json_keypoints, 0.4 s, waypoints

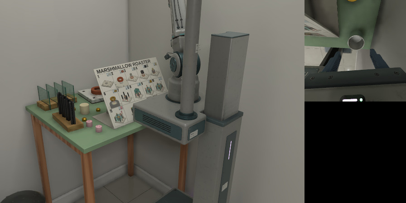R 274 -246 136, -14 -1 -99, 13 -99 -1, 74. Base. Camera -674 960 617, 65 -67 -37, -71 -70 2
{"arm": {"points": [291.4, -244.8, 255.0, 268.3, -199.4, 136.7, 280.7, -292.2, 135.7]}, "base": [0.0, 0.0, 0.000]}

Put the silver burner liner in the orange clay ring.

{"arm": {"points": [289.0, -246.6, 164.0, 266.0, -202.7, 45.1, 278.5, -295.5, 45.3]}}
